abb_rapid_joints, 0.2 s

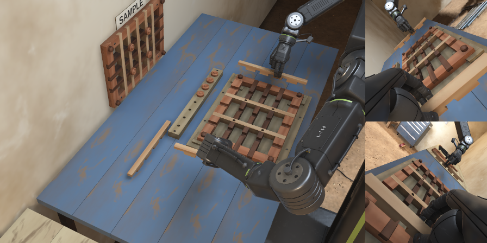R joints 54 78 -92 115 116 -37 -81, 336 -232 107, 3 12 -99, 2 99 12, 13, tips 13 25 104, 20 51 105, 6 51 106, -8 34 48, -18 35 43. L joints 24 77 -55 109 113 -47 -80, 360 275 107, 2 -8 -100, -8 99 -8, 13, tips 12 -26 105, 20 -51 106, 6 -52 105, -9 -34 48, -18 -34 43. Torso joints 841. Base. Camera 119 1073 1102, 31 -64 -71, -89 -45 1
T_ROB_R: MoveAbsJ [54.3,77.8,-92.3,115.4,116.5,-37.0,-81.2], vmax, fine, tool0;
T_ROB_R: g_MoveTo 13.0;
T_ROB_R: Set_thumb [13.0,25.4,104.3];
T_ROB_R: Set_index [20.1,51.1,105.5];
T_ROB_R: Set_middle [5.9,51.0,105.9];
T_ROB_R: Set_ring [-7.9,34.2,48.2];
T_ROB_R: Set_little [-18.0,35.1,43.0];
T_ROB_L: MoveAbsJ [24.2,77.0,-55.1,108.8,112.6,-47.5,-79.7], vmax, fine, tool0;
T_ROB_L: g_MoveTo 13.0;
T_ROB_L: Set_thumb [12.3,-26.2,104.6];
T_ROB_L: Set_index [20.0,-51.4,105.9];
T_ROB_L: Set_middle [5.5,-52.1,105.5];
T_ROB_L: Set_ring [-8.5,-33.9,47.9];
T_ROB_L: Set_little [-18.0,-34.5,43.2];
Set_torso [840.9];
Set_base [0.0,0.0,0.0];

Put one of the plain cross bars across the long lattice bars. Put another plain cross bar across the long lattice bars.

T_ROB_R: MoveAbsJ [55.3,70.7,-96.6,118.0,111.7,-28.3,-74.9], vmax, fine, tool0;
T_ROB_R: g_MoveTo 0.6;
T_ROB_R: Set_thumb [14.6,42.7,98.3];
T_ROB_R: Set_index [19.0,43.5,102.3];
T_ROB_R: Set_middle [4.6,42.3,101.8];
T_ROB_R: Set_ring [-7.9,34.4,48.1];
T_ROB_R: Set_little [-17.8,35.2,42.8];
T_ROB_L: MoveAbsJ [27.7,70.7,-60.5,116.2,101.9,-42.1,-67.3], vmax, fine, tool0;
T_ROB_L: g_MoveTo 0.3;
T_ROB_L: Set_thumb [14.4,-44.7,98.1];
T_ROB_L: Set_index [18.3,-41.6,102.2];
T_ROB_L: Set_middle [5.3,-44.3,101.6];
T_ROB_L: Set_ring [-8.8,-34.1,47.8];
T_ROB_L: Set_little [-17.7,-34.6,43.0];
Set_base [-0.2,-0.1,0.0];
